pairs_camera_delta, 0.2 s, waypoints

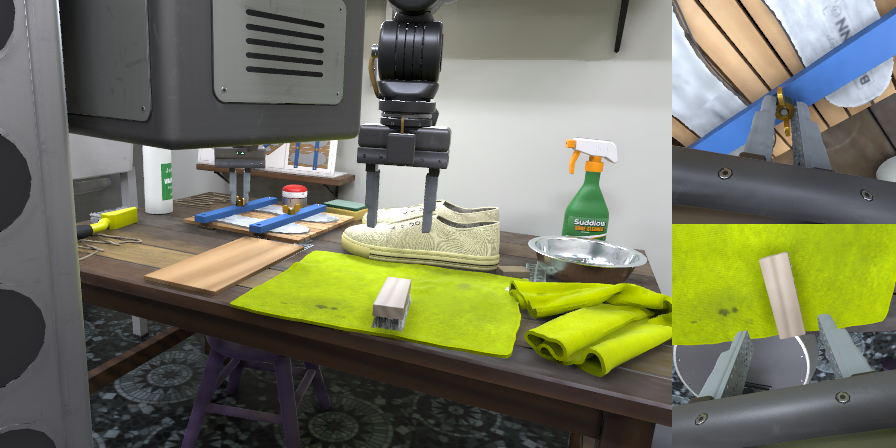R 82 -5 694, -4 97 24, 97 9 -23, 60. L -221 -59 1225, -5 97 23, -97 1 -23, 16. Base. Camera 291, 4 -97 -24

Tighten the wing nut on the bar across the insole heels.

R: position x=+0 y=+0 z=+0 | L: position x=+0 y=+0 z=+0 rotation rx=+0.0 ry=+0.0 rz=+0.1 grip=-15 | base forward=+0 left=+0 turn_left=+0.0
